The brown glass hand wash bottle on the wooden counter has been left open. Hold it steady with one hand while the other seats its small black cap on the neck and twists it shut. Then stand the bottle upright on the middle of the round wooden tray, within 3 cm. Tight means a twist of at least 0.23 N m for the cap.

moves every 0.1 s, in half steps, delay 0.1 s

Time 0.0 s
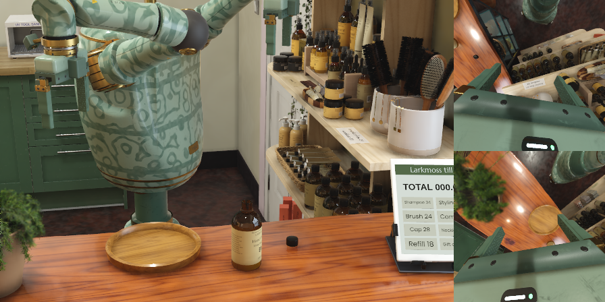C520 R423600577501600500538499592110e480564616 L533586673499600500537500593110e525547743

hold
R505500498500494500500 L498502495497500501500
R516504493499484502500 L493506484493498506500
R535508488499468502500 L488514465484496513500
R558514480500450500500 L483524441476494521500
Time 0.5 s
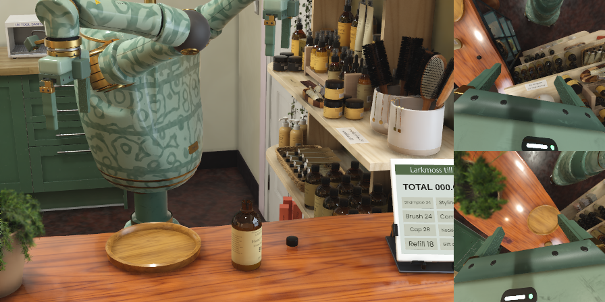C520 R426602575500600500526500597110e482564618 L531588668495600494536508593110e527550742

R573518476500438500500 L478532422469494528500
R579520472500432500500 L470538405462492534500
R579520470500428500500 L464540399461492538500
R580520472498426499496 L462540393461492542500
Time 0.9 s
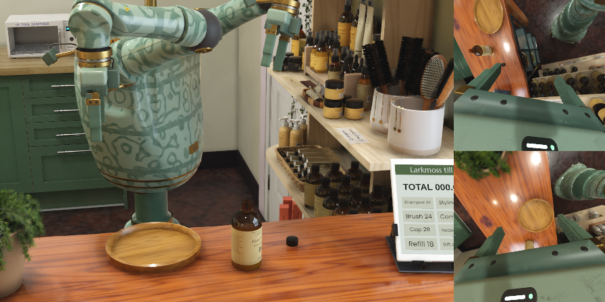C520 R444606569500600501474499597110e488565625 L525596649472591469525538589110e533565736

R581520477498428499500 L461540395462488545500
R584522480500428500490 L459544399464484546500
R585522483500430500500 L461548406470480548500
R585524487498430499493 L458554413474474554500
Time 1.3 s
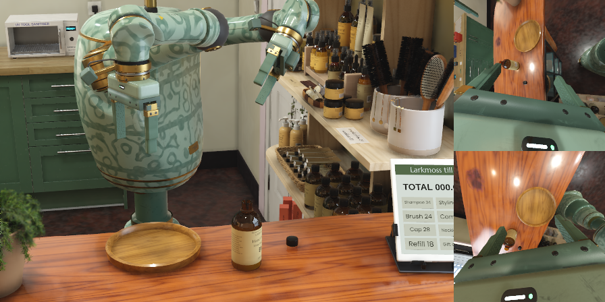C520 R462611565499600500427499569100e491565630 L517606627450566444497563577110e533586727

R586526490498428499500 L456560423479468556500
R587526494500428500490 L457562441488466556500
R587528499500428500500 L457564458497462555500
R588528501500430500489 L457566474503460555500
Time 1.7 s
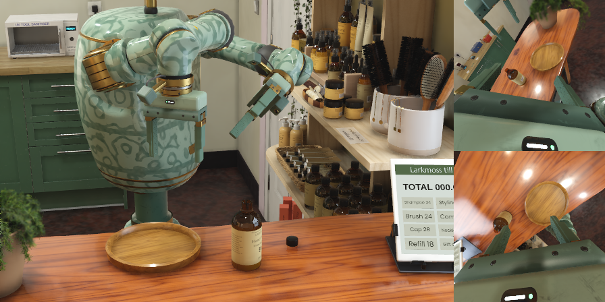C520 R482618563499600500402499519083e494567635 L507620613445538425452559565110e530609726

R591528505500430500500 L456566486507460557500
R591530505500428500491 L455566493510460556500
R586530505499430497500 L453562494510462556500e476578522
R578526504499438497497 L451556493508466555500e466572514
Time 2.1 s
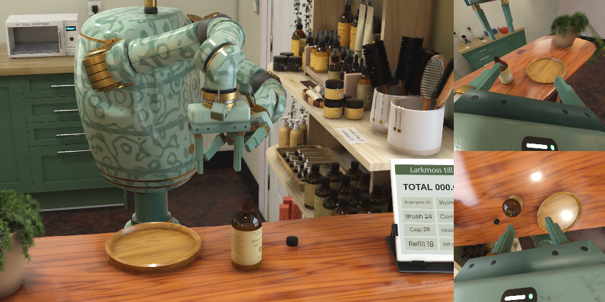C520 R502625564500600500406500466063e496569637 L498634611457522412416526547110e527628731

R561520503500452500500 L455544493506472550500e466558510
R538514503500470500500 L470528494503482536500
R519506501498484499500 L484516498501490520500
R506500500
